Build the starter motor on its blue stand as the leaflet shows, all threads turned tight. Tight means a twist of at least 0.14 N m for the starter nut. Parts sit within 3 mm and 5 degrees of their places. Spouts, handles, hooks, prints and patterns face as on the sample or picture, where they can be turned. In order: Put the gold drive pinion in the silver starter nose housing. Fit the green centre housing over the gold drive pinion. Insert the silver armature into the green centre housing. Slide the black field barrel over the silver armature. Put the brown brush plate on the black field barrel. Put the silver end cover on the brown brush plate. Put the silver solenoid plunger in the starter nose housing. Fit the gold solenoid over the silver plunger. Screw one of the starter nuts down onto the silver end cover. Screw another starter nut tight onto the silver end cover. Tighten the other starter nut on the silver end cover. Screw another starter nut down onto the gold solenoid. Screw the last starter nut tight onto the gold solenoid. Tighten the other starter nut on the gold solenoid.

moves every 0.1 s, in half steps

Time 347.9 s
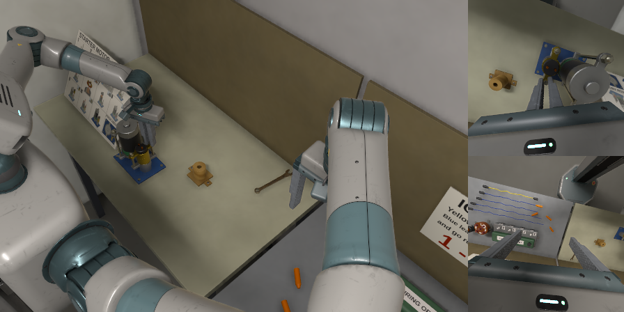C550 R543671350500600500428500569128e521609267 L426774495500600500411500545012e346681507

L500498500500654500500
L501498498500654500500
L501498498500654500500
L501498498500654500500e510486503
L501498498498654499500
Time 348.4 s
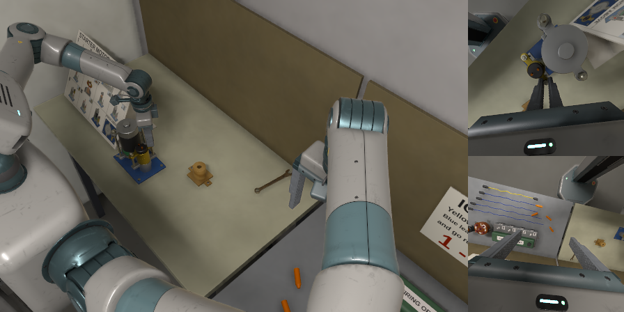C550 R543671350500600500428500569128e521609267 L426774495500600500491500600012e347679507

L501498498498654499500
L499498497498654499500e512484502
L499498497498654499500
L499498497498654499500
L499498497500654500500
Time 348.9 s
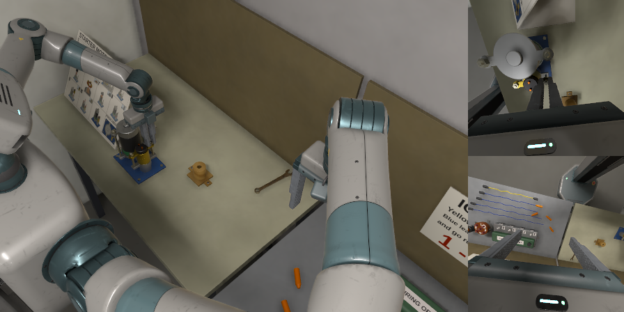C550 R543671350500600500428500569128e521609267 L426774495500600500573501569012e348676508

L500498496500654500500e512488502
L500498496500654500500
L500498496500654500500
L500498496500656500500e512486502
L499498497500656500500
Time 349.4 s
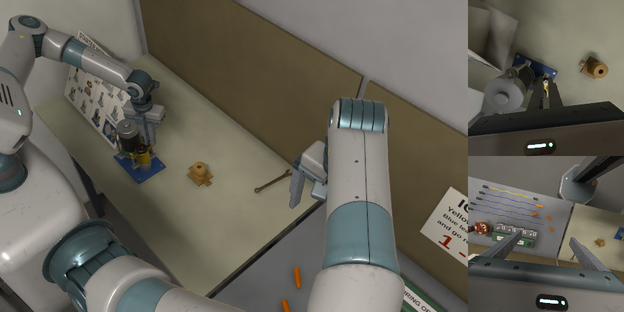C550 R543671350500600500428500569128e521610267 L427774495500600500597500475012e349674508

L499498497500656500500
L499498497500654500500e515484501
L497498496500654500500
L497498496499646502500
L497498496499610502500
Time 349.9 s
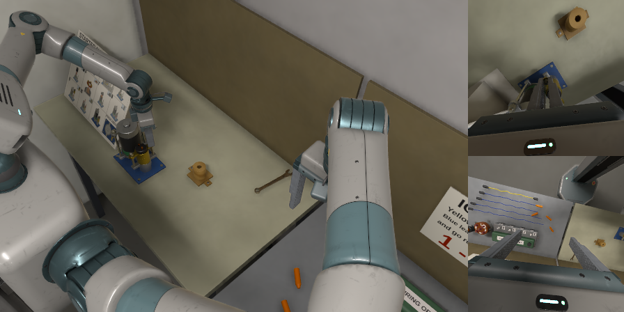C550 R543671350500600500428500569128e521609267 L427774495500600500531500405012e350671508

hold
hold
L497498496500510500500
hold
hold
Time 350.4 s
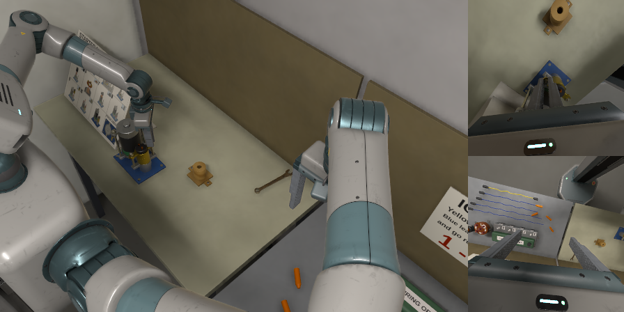C550 R543671350500600500428500569128e521609267 L427774495500600500502501400012e351670508

L497488496500500500510
L497480496500492500505
L498478499500454500500
L497486501500410500500e500500500
L499494502500374500500e500506500
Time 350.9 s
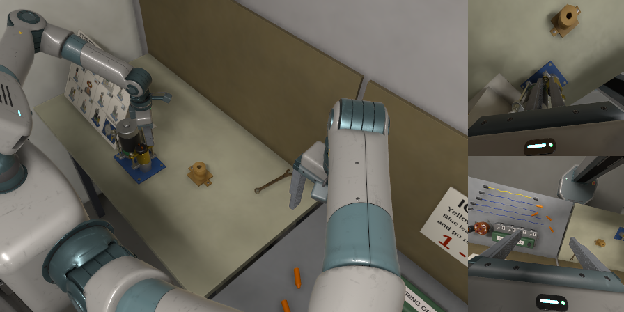C550 R543671349500600500428500569128e521609267 L427771495500600500527500404017e350670508

L499498502500356500500
L498498499500350500500
L496498498500348500500e498514499
L496498498500346500500
L498498499500346500500e500506500
